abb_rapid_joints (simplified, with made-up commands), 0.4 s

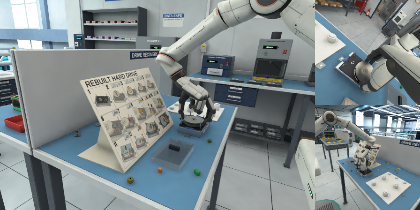R joints 16 47 76 -51 112 124, 556 -219 55, -1 -1 -100, -99 -14 1, 87, tips 21 12 177, 33 120 178, 9 119 178, -14 60 82, -31 59 74. Torso joints 590. Base. Camera 340 571 369, 44 -85 -31, -88 -47 4
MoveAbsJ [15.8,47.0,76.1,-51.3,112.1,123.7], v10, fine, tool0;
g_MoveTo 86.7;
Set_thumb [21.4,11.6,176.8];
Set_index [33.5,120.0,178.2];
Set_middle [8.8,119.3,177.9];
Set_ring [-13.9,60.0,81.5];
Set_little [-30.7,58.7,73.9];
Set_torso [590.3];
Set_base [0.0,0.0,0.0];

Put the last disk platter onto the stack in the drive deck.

MoveAbsJ [15.8,47.3,76.2,-51.0,111.6,124.0], v10, fine, tool0;
g_MoveTo 71.8;
Set_thumb [21.1,17.6,176.8];
Set_index [33.0,117.4,178.2];
Set_middle [8.8,115.8,177.4];
Set_ring [-14.1,60.0,81.4];
Set_little [-30.0,58.4,74.6];
